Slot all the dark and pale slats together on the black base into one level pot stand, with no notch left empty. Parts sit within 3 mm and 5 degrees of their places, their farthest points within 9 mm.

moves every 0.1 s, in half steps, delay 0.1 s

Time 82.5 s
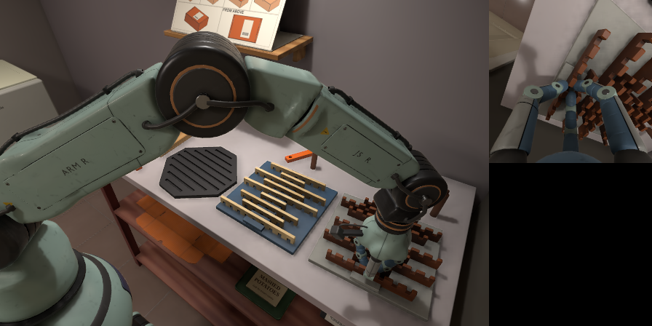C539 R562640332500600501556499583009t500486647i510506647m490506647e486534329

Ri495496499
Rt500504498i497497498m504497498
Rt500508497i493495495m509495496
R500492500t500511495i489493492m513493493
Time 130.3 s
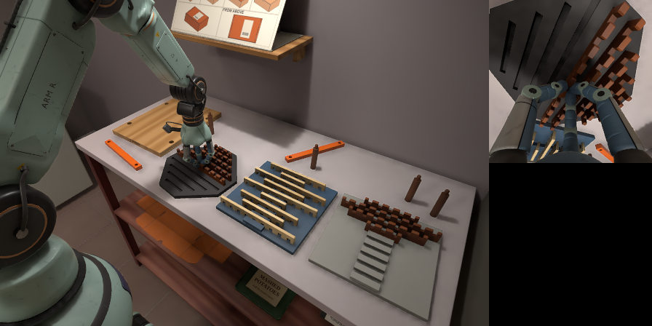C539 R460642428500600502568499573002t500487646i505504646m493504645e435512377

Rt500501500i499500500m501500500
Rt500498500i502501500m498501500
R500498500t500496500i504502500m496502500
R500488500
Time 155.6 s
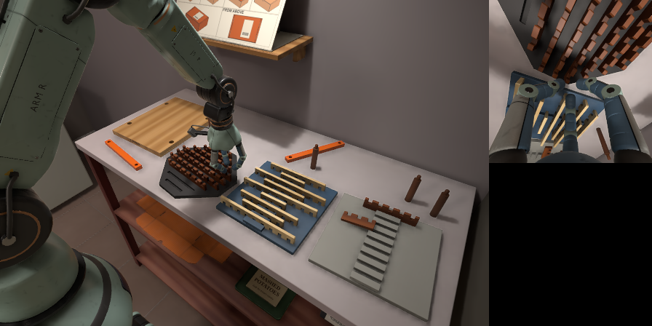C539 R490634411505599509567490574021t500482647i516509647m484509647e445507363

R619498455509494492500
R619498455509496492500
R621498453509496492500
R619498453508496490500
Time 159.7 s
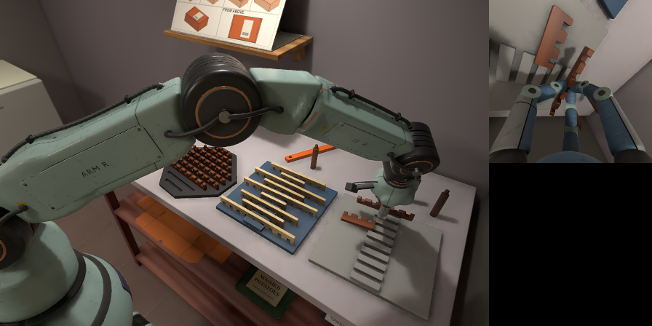C539 R579631370522592533552460576003t500486646i507504646m495504647e486537338

R384492534491504508500t500510495
R378500543491504508500
R375502546491504508500
R376502544490504510500
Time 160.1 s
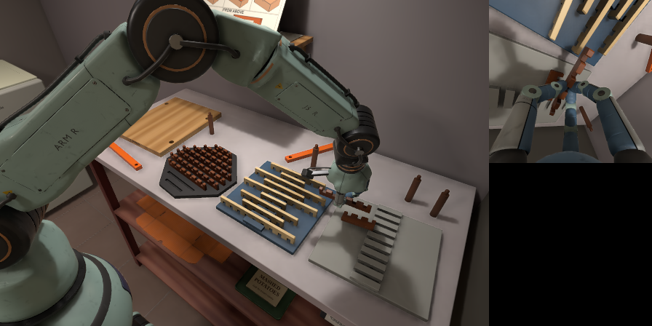C539 R553630378519594527556467576002t500486646i506504646m495504647e473520344

R376502542490504510500
R380502541491502508500
R376502544491502508500
R376502544492504510500
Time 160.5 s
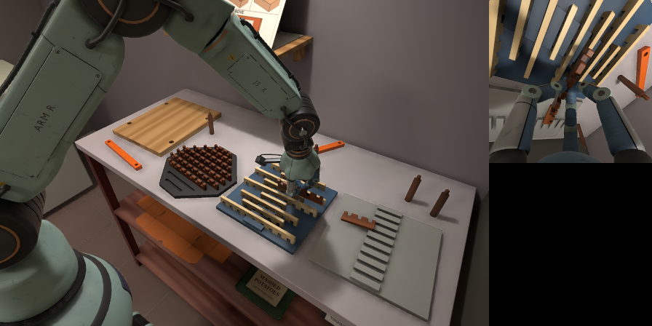C539 R526631387514597520560475576002t500486646i506504646m495504647e459509350

R378502543492504510500
R378502543491504508500
R380500543491504508500
R380500543491504508500
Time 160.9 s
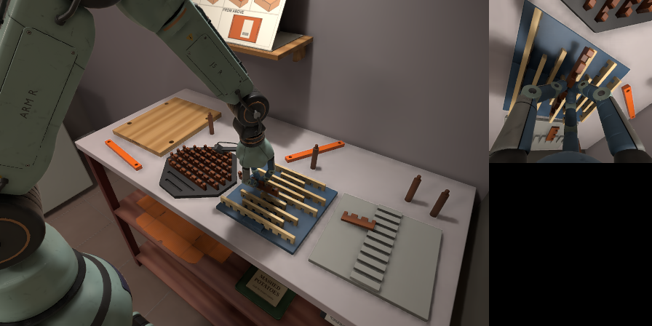C539 R499631397510599513563484576002t500486646i506504646m495504647e446503355

R382502541491504508500
R378502543492506510500
R380502543492506510500
R380502543491504508500
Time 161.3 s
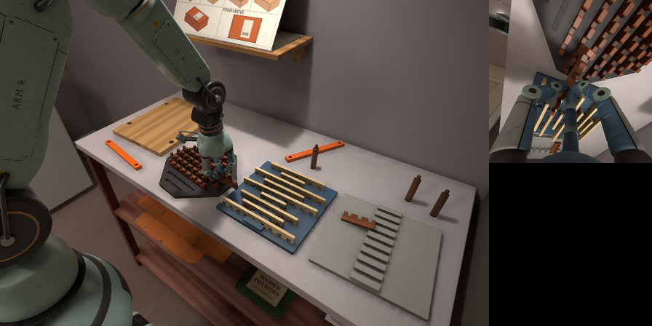C539 R476631404506600507567491574002t500486646i506504646m495504647e438500358

R382504541491504508500
R403512534495504507500
R422522528495502507500
R451530518
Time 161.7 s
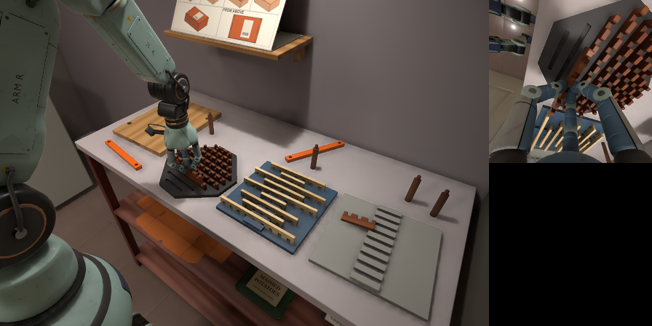C539 R450634413501600501569499572002t500486646i506504646m495504647e428501365

R476530511499502504500
R491520504
R498506500
hold
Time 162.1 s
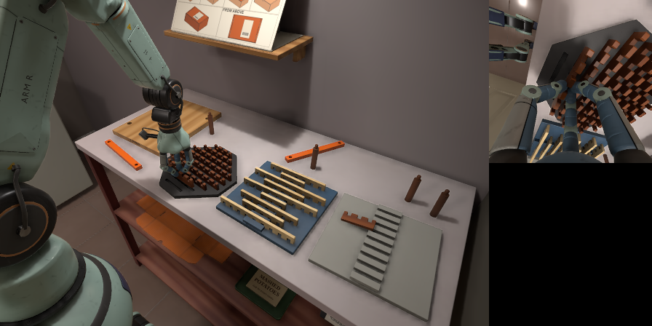C539 R447638414499600500570500572002t500486646i506504646m495504647e429503369

hold
R498506498515502493500
R497510495528504486500
R497508495520504490500
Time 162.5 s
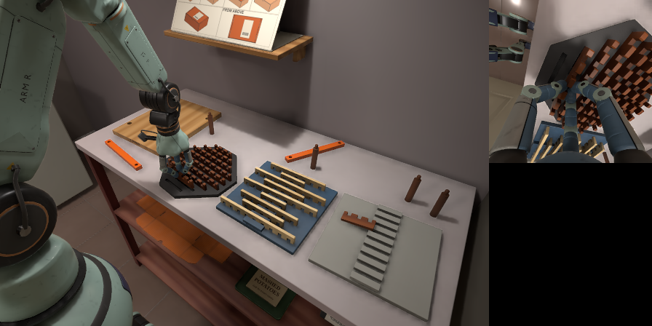C539 R446639414503600508570493571002t500486646i506504646m495504647e428502368

R497508496
R498506500
R498504498
R499504496498500502500
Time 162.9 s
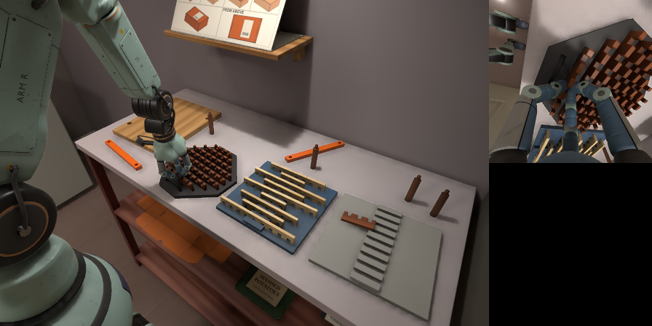C539 R446641413506599514571486569002t500486646i506504646m495504647e427501367

R504504497496500503500
R504506501493500506500
R503508504489500506500
R503506505489500506500
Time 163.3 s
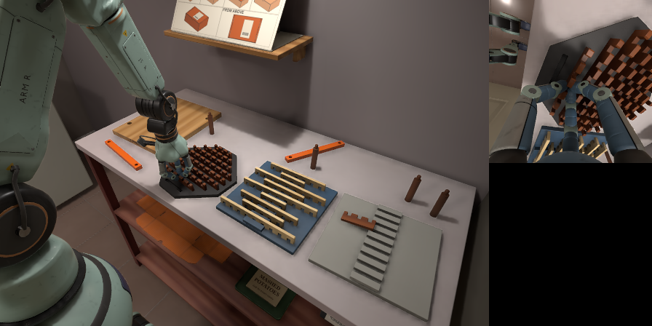C539 R446642413502600509571492570002t500486646i506504646m495504647e429503369

R503504505489500506500
R503504504493500506500
R500502502
hold
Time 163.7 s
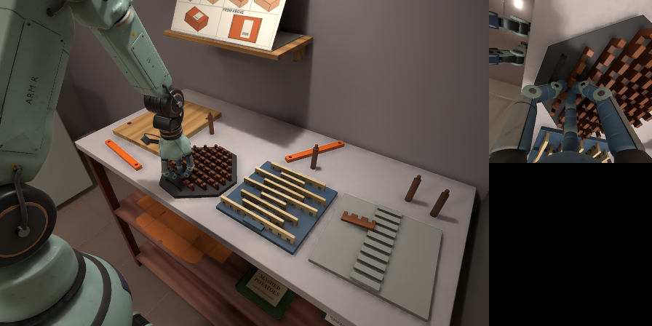C539 R447643414499600503571498570002t500486646i506504646m495504647e430505371

hold
R500500500t500505498i494496496m506496496
R500498500t500499500i499500500m501500500
Rt500498500i502501500m498501500
R500498500t500496500i504502500m496502500
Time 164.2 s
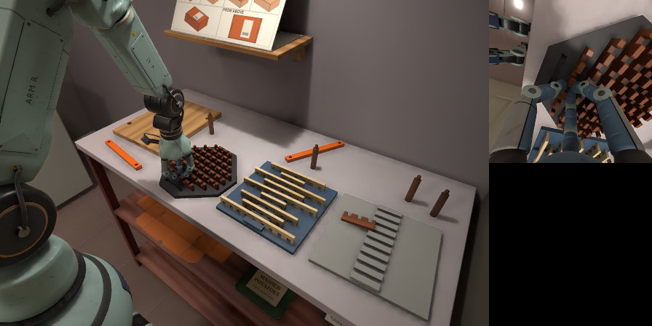C539 R447643414499600504571498570005t500485647i507504647m494504647e430505370

R500490500t500495500i507504500m492504500
R500476500t500495500m492504500
R500458500t500501500
R500448500t500503500m497501500
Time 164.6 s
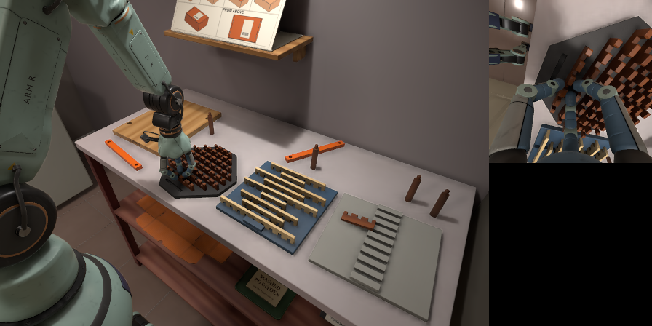C539 R447639414499600504571498570018t500479647i513508647m487508647e429502367

R500454500
R500470500
R500486502
R500496502
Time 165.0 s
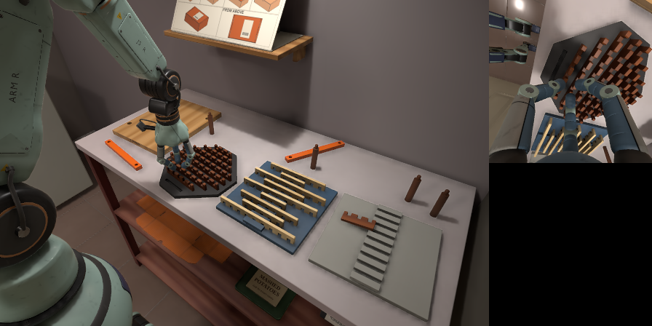C539 R447630414499600504571498570018t500483647i514508647m485509647e426498362

R500500500
hold
Ri501501500
Rt500491503i509505503m492505503
Rt500470506i526515506m474515506
Rt500451504i544525503m456525503
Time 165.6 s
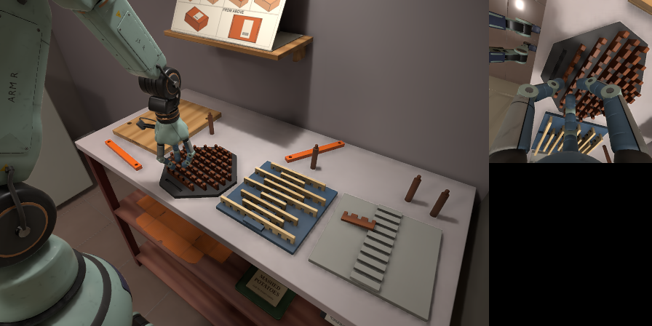C539 R447630414499600504571498570029t500477649i519511649m481511649e426498362

Rt500451498i546526497m454527497
Rt500465494i533519494m468519494
hold
Rt500493497
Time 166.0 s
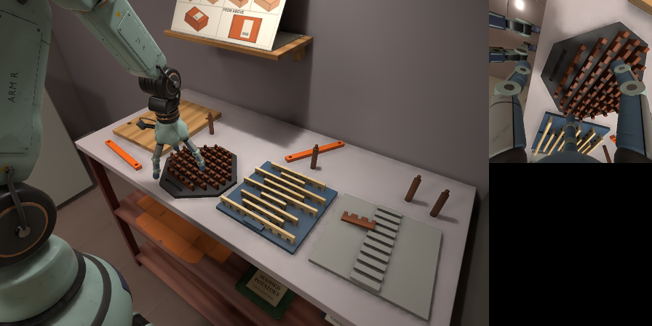C539 R447630414499600504571498570140t500422648i568539648m433539649e426498362

hold
R502500500t500505500i495497499m504497499
R509500496500506500500t500515500i490494500m510494500
R519500492500514500500t500513499i491495499m509495499
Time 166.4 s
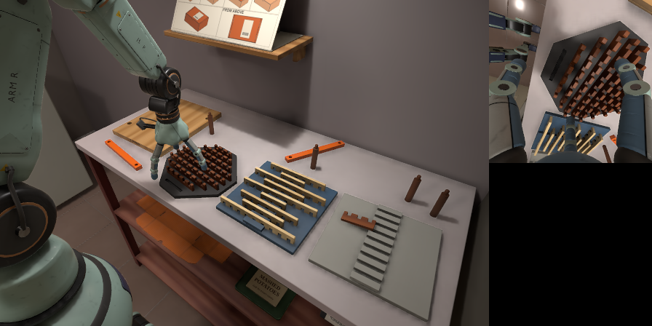C539 R447630414499600504572498570139t500422647i567539647m433539647e426498362

R538500484500528500500t500509499i491495499m509495499
R557500478500540500500t500505499i491495499m509495499
R574500471500550502500t500504500i490494500m510494500
R581500467502556502500t500505500i489494500m510494500
